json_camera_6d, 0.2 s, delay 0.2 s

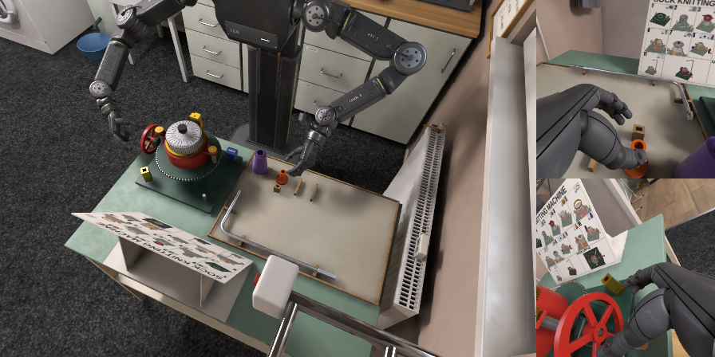R -468 -148 1125, 90 42 13, -38 89 -24, 78, tips 12 -6 104, 20 84 105, 6 85 105, -8 34 55, -18 33 50. L 72 -44 1090, -72 45 53, -12 -83 54, 42, tips 13 -12 105, 20 -66 105, 5 -67 105, -8 -34 55, -18 -33 50. Base. Camera 981, 4 -55 -83
{"right": {"position": [-0.468, -0.148, 1.125], "rotation": [0.213, -0.168, -0.962, -0.383, 0.892, -0.241], "gripper": 0.078, "thumb": [0.012, -0.006, 0.104], "index": [0.020, 0.084, 0.105], "middle": [0.006, 0.085, 0.105], "ring": [-0.008, 0.034, 0.055], "little": [-0.018, 0.033, 0.050]}, "left": {"position": [0.072, -0.044, 1.090], "rotation": [-0.684, -0.327, -0.653, -0.121, -0.831, 0.543], "gripper": 0.042, "thumb": [0.013, -0.012, 0.105], "index": [0.020, -0.066, 0.105], "middle": [0.005, -0.067, 0.105], "ring": [-0.008, -0.034, 0.055], "little": [-0.018, -0.033, 0.050]}, "base": [0.000, 0.000, 0.000]}

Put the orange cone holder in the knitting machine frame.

{"right": {"position": [-0.469, -0.148, 1.125], "rotation": [0.213, -0.168, -0.962, -0.383, 0.892, -0.241], "gripper": 0.078, "thumb": [0.013, -0.007, 0.104], "index": [0.020, 0.084, 0.105], "middle": [0.006, 0.085, 0.105], "ring": [-0.008, 0.033, 0.055], "little": [-0.018, 0.033, 0.050]}, "left": {"position": [0.070, -0.041, 1.098], "rotation": [-0.685, -0.326, -0.651, -0.120, -0.831, 0.543], "gripper": 0.042, "thumb": [0.013, -0.012, 0.105], "index": [0.020, -0.066, 0.105], "middle": [0.005, -0.067, 0.106], "ring": [-0.008, -0.034, 0.055], "little": [-0.018, -0.033, 0.050]}, "base": [0.000, 0.000, 0.001]}
